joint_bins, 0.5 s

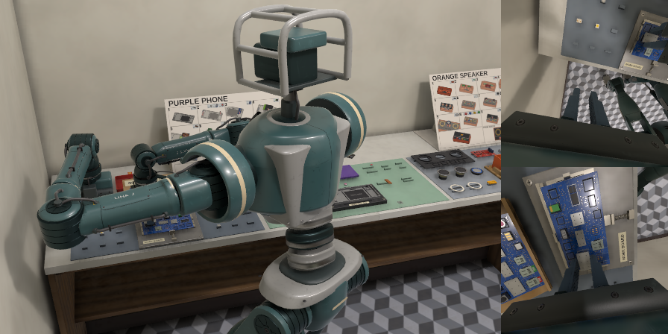R joints 70 -12 -84 60 -111 89 11, 445 135 37, 0 0 -100, -87 49 0, 22. L joints 80 72 -77 114 89 -95 12, 398 332 156, -1 0 -100, -50 -87 0, 18. Torso joints 386. Base. Camera -716 888 953, 61 -63 -48, -71 -70 1

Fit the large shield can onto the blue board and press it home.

124 127 125 123 126 123 126 27 128 128 128 128 128 128 128 42 128 128 128 128
